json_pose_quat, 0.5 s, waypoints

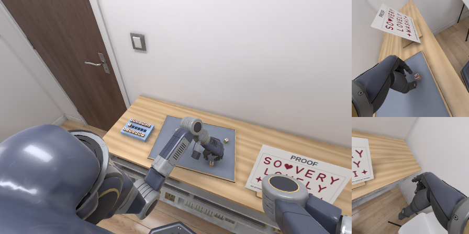R 334 -445 256, 0 0 -100, 68 -73 0, 72, tips 15 -12 123, 15 106 124, 6 44 75, -10 40 66, -22 39 60. L 460 70 67, 0 1 -100, -40 92 1, 13, tips 15 -27 125, 15 -66 125, 7 -43 74, -10 -40 66, -21 -40 59. Base. Head 32 47. Camera 101 42 701, 58 36 -73, 53 -85 0
{"right": {"position": [0.334, -0.445, 0.256], "rotation": [0.001, -0.930, -0.367, 0.001], "gripper": 0.072, "thumb": [0.015, -0.012, 0.123], "index": [0.015, 0.106, 0.124], "middle": [0.006, 0.044, 0.075], "ring": [-0.010, 0.040, 0.066], "little": [-0.022, 0.039, 0.060]}, "left": {"position": [0.460, 0.070, 0.067], "rotation": [0.000, 0.202, -0.979, -0.003], "gripper": 0.013, "thumb": [0.015, -0.027, 0.125], "index": [0.015, -0.066, 0.125], "middle": [0.007, -0.043, 0.074], "ring": [-0.010, -0.040, 0.066], "little": [-0.021, -0.040, 0.059]}, "base": [0.000, 0.000, 0.000], "head": [0.560, 0.821]}

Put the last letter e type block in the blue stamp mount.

{"right": {"rotation": [0.000, -0.930, -0.366, 0.001], "index": [0.016, 0.106, 0.124], "ring": [-0.010, 0.041, 0.067], "little": [-0.021, 0.040, 0.061]}, "left": {"position": [0.461, 0.060, 0.055], "rotation": [-0.001, 0.172, -0.985, 0.000], "gripper": 0.014, "middle": [0.006, -0.044, 0.074], "little": [-0.022, -0.039, 0.059]}}
